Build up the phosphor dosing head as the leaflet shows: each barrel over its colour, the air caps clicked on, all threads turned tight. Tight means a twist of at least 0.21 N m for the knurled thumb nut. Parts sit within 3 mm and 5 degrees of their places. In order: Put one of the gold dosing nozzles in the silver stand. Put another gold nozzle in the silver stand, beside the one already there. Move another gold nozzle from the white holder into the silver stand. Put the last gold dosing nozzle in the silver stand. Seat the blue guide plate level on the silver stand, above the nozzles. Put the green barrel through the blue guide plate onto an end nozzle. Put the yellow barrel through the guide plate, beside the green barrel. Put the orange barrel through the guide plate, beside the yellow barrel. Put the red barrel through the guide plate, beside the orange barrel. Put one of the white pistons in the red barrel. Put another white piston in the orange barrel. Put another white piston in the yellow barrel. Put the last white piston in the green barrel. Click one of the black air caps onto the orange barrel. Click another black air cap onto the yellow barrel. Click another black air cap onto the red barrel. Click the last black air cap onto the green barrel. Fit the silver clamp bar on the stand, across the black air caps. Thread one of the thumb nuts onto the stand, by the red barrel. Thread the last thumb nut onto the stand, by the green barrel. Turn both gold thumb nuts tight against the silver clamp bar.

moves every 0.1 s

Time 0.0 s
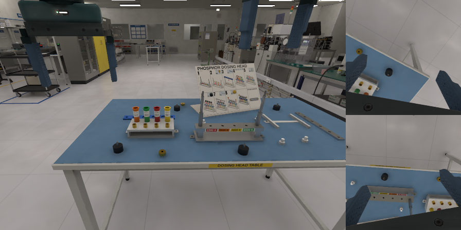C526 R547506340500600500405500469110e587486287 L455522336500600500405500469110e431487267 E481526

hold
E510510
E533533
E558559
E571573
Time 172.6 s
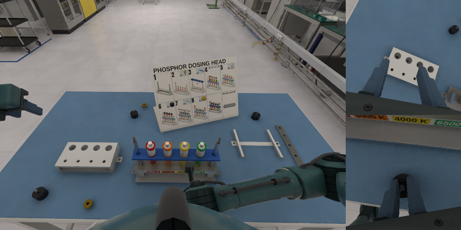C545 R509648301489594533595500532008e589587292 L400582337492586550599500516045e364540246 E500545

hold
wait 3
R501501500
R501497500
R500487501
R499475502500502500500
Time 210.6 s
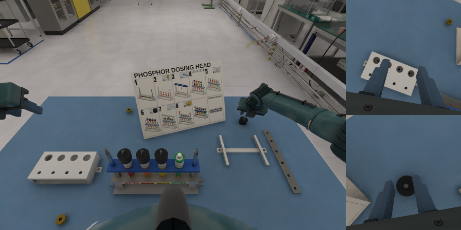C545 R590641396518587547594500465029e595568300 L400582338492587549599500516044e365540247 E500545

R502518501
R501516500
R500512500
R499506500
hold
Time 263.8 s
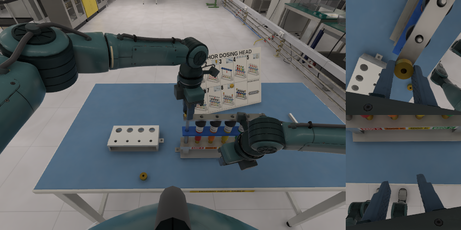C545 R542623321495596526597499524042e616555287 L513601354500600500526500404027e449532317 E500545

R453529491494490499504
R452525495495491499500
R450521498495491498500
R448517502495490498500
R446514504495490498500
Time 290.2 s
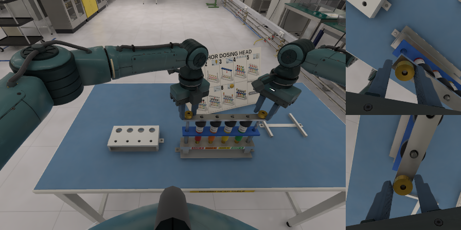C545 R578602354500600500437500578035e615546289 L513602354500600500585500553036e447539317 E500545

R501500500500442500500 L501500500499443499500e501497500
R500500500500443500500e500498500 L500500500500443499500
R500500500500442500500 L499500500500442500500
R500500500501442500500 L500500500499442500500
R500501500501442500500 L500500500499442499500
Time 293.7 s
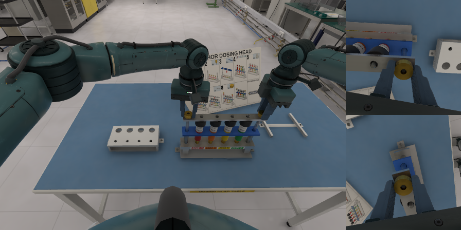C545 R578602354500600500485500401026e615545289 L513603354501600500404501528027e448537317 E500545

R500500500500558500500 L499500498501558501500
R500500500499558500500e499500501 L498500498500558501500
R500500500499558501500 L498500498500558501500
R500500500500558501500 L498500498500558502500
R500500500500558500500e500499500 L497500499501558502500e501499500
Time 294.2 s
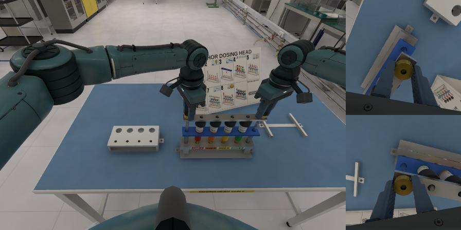C545 R578602354500600500406500465026e615546289 L514603354501600500477501597027e448539317 E500545

R500500500500558500500 L497500499501558502500
R500500501500558501500 L497500499501558501500
R500500501500557501500 L497500500501557501500
R500500500500557501500e500499500 L497500500502557501500e499499500
R500500500500558501500 L498500500502558501500
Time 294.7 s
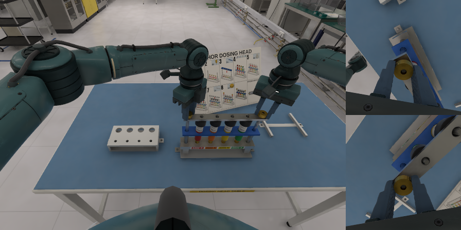C545 R578602354500600500423500564026e615545289 L514602354501600499574500568027e448539317 E500545

R500500500500558501500 L498500500502558501500
R500500500500558501500 L498500500502558501500e498500500
R500500500500558501500 L498500501501558501500
R500500500500558501500e501498499 L498500501501558501500
R500500500500558500500 L498500501501557500500
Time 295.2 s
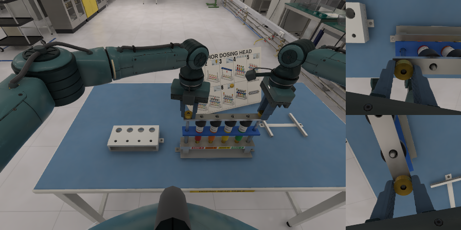C545 R578602354500600500518500598026e615546289 L513602354500600500595500469027e448540317 E500545

R500500500499558500500 L499500501501557500500e499500500
R500500500499554500500 L499500501501554501500
R500500500500534500500 L499500500501534500500
R500500500500513500500 L499500500501513500500
hold
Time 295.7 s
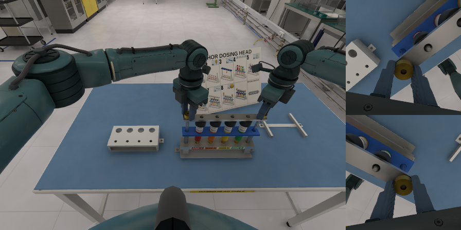C545 R578603354500600500572500569026e615546289 L513603354501600500559499419027e447541317 E500545

hold
R500500500500500500510 L500500500500500501510
R500500500500500500509 L500500500500500501509
L500500500
hold
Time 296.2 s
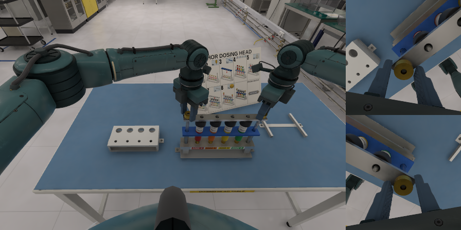C545 R578603354500600500572500569035e615546289 L513603354500600500559500419036e448541317 E500545

R500500500500496500500 L500500500500496500500
R500500500500477500500 L500500500500476499500
R500500500500455500500e500500500 L500500500500455499500e499497500
R500500500500445500500 L500500500500445500500
R500500500500443500500 L500499500499443500500
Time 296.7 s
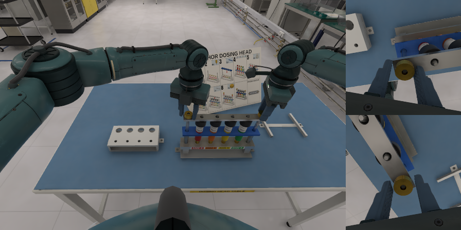C545 R578602354500600500517500599035e615546289 L513603354500600500596500471036e447540317 E500545

R500500500500443500500e500497500 L501500500499443499500e500497499
R500500500500443500500 L500500500500443499500
R500499500500442500500 L500500500500443500500
R500500500500442500500 L500500500499443500500
R500500500501443500500e500498500 L500500500499443499500e502498500
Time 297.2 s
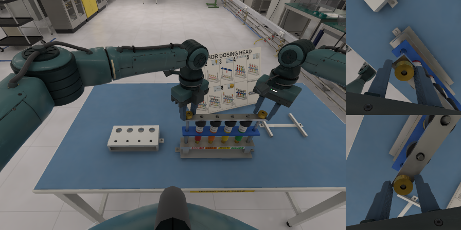C545 R578602354500600500423500564035e615546289 L513603354500600500573500568036e447540317 E500545

R500500500501443500500 L500500500499442499500
R500500500500443500500 L500500500499442500500
R500500500500443499500 L500500500499443500500e500497499
R500500500500443500500 L500500500500443500500
R500500500500443500500e500497500 L500500500500443499500
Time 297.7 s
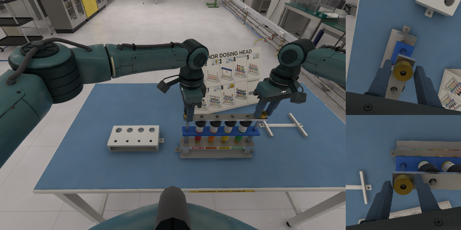C545 R578602354500600500406499465035e615545289 L513603354500600500477500597036e448538317 E500545

R500501500500443500500 L500500500499443499500
R500500500501443500500 L500500500499443499500e501496500
R500500500501443500500 L500500500499443500500
R500499500501442500500e501498499 L500499500499443500500
R500500500500442499500 L500500500499443499500
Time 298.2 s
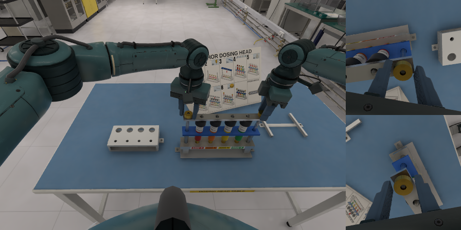C545 R578602354500600500484500401035e615545289 L513602354500600500404500529036e448537317 E500545

R500500500500447499465 L499500500500446499465e498497500
R500500500500466500500 L500500500500466500500
R500500500 L500500500500487500500
hold
R500500500500504500500 L499500500500504500500
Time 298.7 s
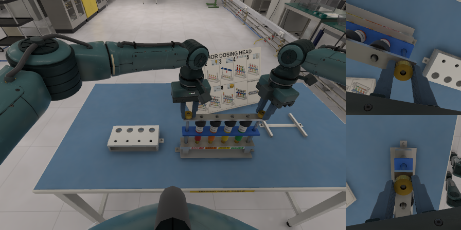C545 R578602354500600500523500403026e615545289 L513603354500600500401500489027e448536317 E500545

R500500500500524500500 L499500500500525500500
R500500500500546500500 L499500500500547500500e499501500
R500500500500558500500 L499500500501558501500
R500500500500560500500e500499500 L499500500501560501500
R500500500500560500500 L499500500501560501500
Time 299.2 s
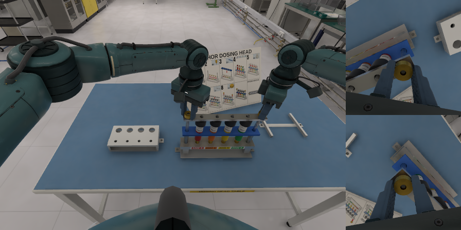C545 R578603354500600500440500420026e615546289 L513603354501600500429501570027e448538317 E500545

R500500500500556500500 L499500500501555501500
R500500500500535500500 L499500500501535501500
R500500500500513500500
hold
L499500500500500501500
hold
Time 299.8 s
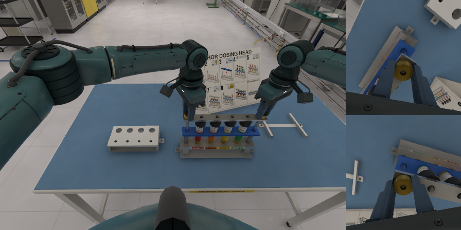C545 R578603354500600500412500452026e615546289 L513603354501600500464501593027e448539317 E500545

hold
R500500500500522501500e500497500 L499500500501522501500e500498499
R500500500499544501500 L499500500501543501500
R500500500499553501500 L499500500501552501500
R500500500500550501500 L499500500501550501500e501498500
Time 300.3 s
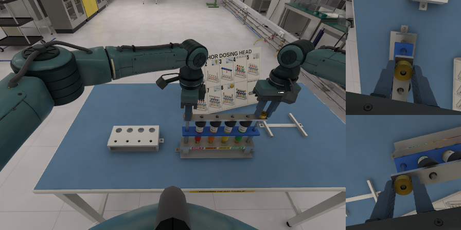C545 R578602354500600500400500509026e615545289 L513603354501600499521501598027e448540317 E500545

R500500500500532500500 L499500499501533501500
hold
R500500500500503500500
hold
hold
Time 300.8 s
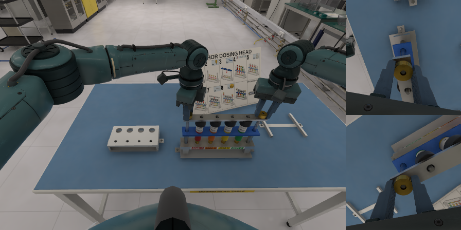C545 R578603354500600500404500527026e615546289 L513603354500600500539500592027e448539317 E500545

R500500500500520500500 L499500499501520500500
R500500500500539500500 L499500499501540500500
R500500500500548500500e501498499 L499500499501548501500
R500500500500549501500 L500500499501549501500e501499500
R500499500500549501500 L501500498500549501500
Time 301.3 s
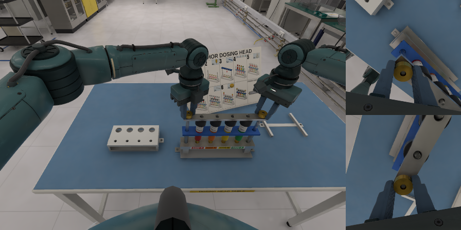C545 R578602354500600500445500583027e615545289 L513603354500600500590500544027e447539317 E500545

R500499500500545500500 L500500498500545500500
R499499500500529500500 L499500498501529500500
L499500499501512500500
hold
hold
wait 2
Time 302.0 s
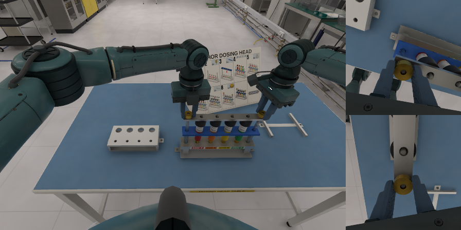C545 R578602354500600500476500597027e615546289 L513603354500600500599500511027e447540317 E500545

R499500500500520500500 L499500500500519500500
R499500500500539500500 L499500500500539500500e500499500
R499500500500547500500 L499500500500547501500
R500500500500548500500 L499500499501549501500
R500500500500549500500 L499500500501549500500
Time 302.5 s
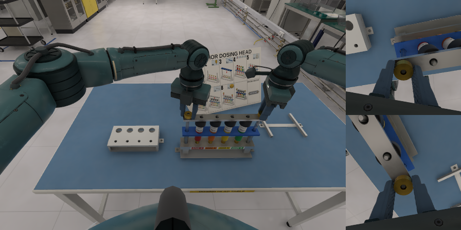C545 R578603354500600500536500593028e615547289 L513603354500600500588500452028e448541317 E500545

R500500500500545500500e501497500 L499500500500545500500e498498501
R500500501500529500500 L499500501500529500500
R500500500500512500513 L499500500500512500512
R500500500500503500500
R500500500
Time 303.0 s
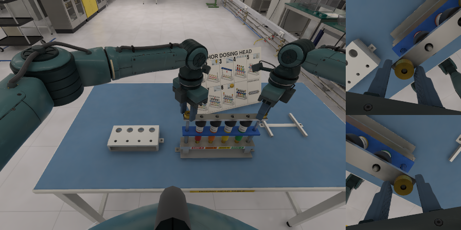C545 R578602354500600500572500569040e615545289 L513603354500600500559500419040e447540317 E500545

L501500500
R500499500 L501499500500499500500
R500496500500497500500 L501496500500497500500
R500491499500493500500 L500491500500494500500
R501484495500489500500 L496485499500491500500
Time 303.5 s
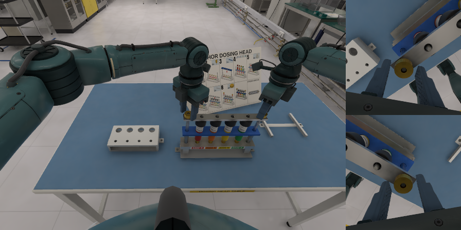C545 R578600354500600500569500572040e615545289 L513601354500600500563500422040e447539317 E500545

R502478489500484500500 L491481498500489500500
R504472480500480500500 L481480495500489500500
R505469471500478500500 L471481492500489500500
R506467464500478500500 L460484489500490500500
R506468460500478500500 L453487487500491500500e450489492
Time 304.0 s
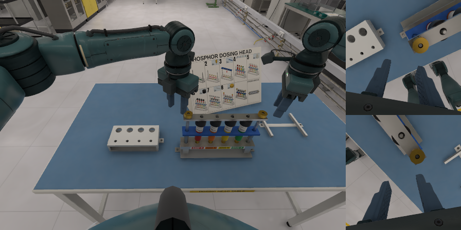C545 R580586342500600500540500592040e622540280 L501591351500600501577500436040e433534317 E500545

R507470461500479500500 L449489487499492500500
R506474466499482500500 L448490487499492500500
R504481475499487500500 L448490487499492500500
R502488484499491500500 L448490487499492500500
R501494492 L448490487499493500500e455495475
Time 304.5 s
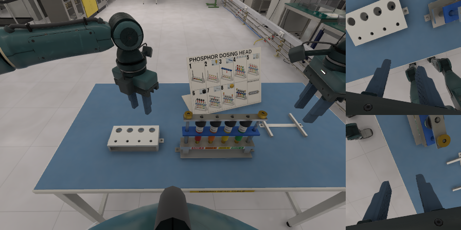C545 R582574327500600501512499599040e628538270 L474586344501600500585499448040e407531308 E500545

L448490487500492501500e459494473
L448490487500492501500e459496469
L448490487499492500500
L448489487499492500500
L448489487499492500500
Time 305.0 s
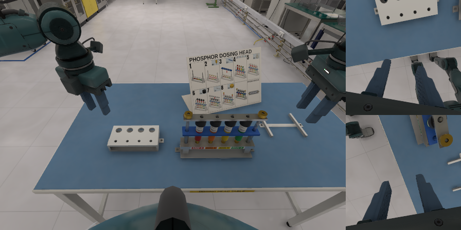C545 R583573326500600500511500599040e628538269 L446580337501600500592499461040e385530292 E500545

L448489487500492501500
L449490487500493501500
L454491488499493500500e480501467
L460492490499494500500
L470494493500495501500
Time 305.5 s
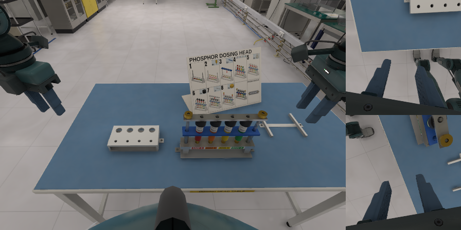C545 R582573326500600500511500599040e628538269 L421575331501600500596499474040e373532274 E500545

L481496495500497501500
L491498498
hold
hold
hold
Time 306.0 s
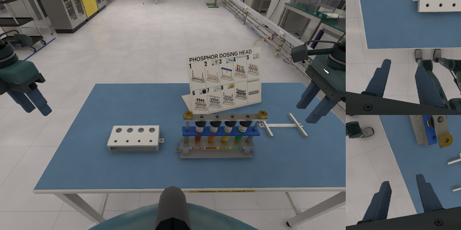C545 R582573326500600500511500599040e628538269 L415574330500600500597500476040e371533270 E500545

hold
hold
hold
hold
hold
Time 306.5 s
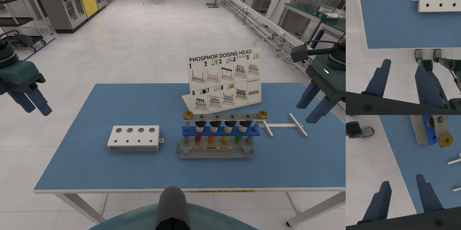C545 R582573326500600500511500599040e628538269 L415574330500600500597500476040e371533271 E500545

done
